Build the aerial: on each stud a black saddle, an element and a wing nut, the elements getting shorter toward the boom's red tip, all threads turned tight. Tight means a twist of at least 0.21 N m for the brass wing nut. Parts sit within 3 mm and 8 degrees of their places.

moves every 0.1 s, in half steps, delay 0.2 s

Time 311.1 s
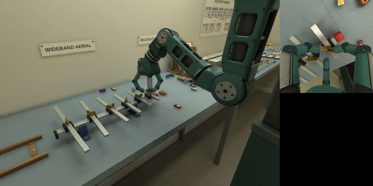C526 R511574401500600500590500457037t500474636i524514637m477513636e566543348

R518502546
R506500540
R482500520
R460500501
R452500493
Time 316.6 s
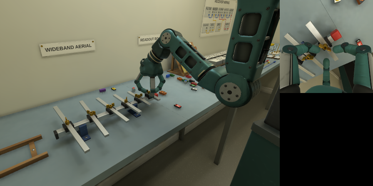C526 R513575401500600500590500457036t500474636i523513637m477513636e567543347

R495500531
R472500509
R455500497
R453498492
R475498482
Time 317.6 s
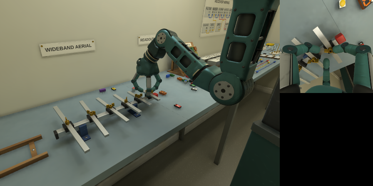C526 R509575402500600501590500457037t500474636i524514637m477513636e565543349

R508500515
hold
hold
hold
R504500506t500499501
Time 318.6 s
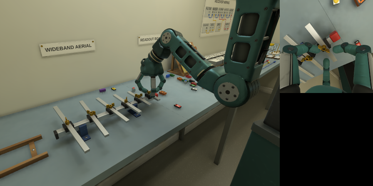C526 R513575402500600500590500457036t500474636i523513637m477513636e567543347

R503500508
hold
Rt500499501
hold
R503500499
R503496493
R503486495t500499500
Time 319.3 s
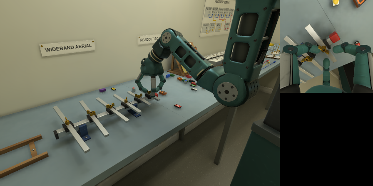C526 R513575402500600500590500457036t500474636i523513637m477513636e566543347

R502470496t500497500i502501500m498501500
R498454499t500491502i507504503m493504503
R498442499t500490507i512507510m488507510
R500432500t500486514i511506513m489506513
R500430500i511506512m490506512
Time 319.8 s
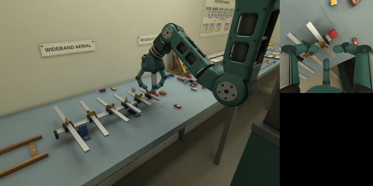C526 R514571401500600500590500457039t500471637i524514637m476514637e566543348

R500444500m494504507
R500464500t500498502
R500482500
Rt500498500
hold
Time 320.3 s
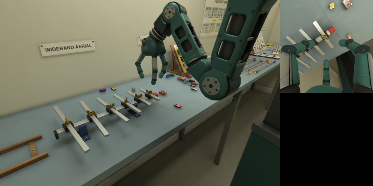C526 R513554401500600500590500457075t500456652i540523653m460523653e559542356

hold
hold
hold
hold
hold
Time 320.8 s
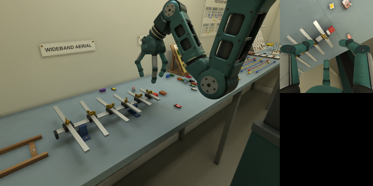C526 R513553401500600500590500457076t500454652i540523653m460523653e558542357

hold
hold
hold
hold
hold
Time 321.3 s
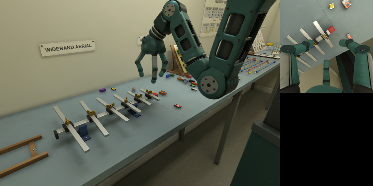C526 R513554401500600500590500457076t500454652i540523653m460523653e558542357

done
